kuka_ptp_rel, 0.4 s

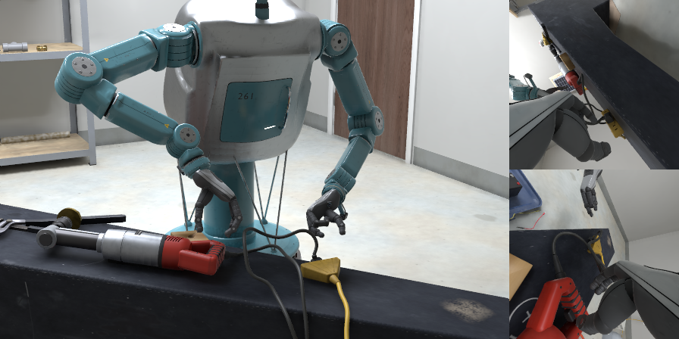R joints 100 70 -119 129 9 -41 29, 506 -269 513, 34 -33 -88, 50 86 -12, 51, tips 15 14 124, 21 80 125, 4 79 125. L joints 21 33 -52 100 59 7 -123, 494 62 445, 94 -15 -30, 17 99 3, 26, tips 15 -18 125, 15 -76 125, 6 -44 74. Torso joints 15. Camera 1961 -900 1101, -86 43 -27, 45 89 0

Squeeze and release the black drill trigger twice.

R: PTP_REL {A1 0.44, A2 0.43, A3 0.07, A4 0.58, A5 0.71, A6 -0.21, A7 -0.61}
R: GRIP(50.5)
L: PTP_REL {A1 -0.45, A2 -0.10, A3 0.67, A4 0.49, A5 -0.02, A6 -0.58, A7 -0.25}
L: GRIP(25.6)
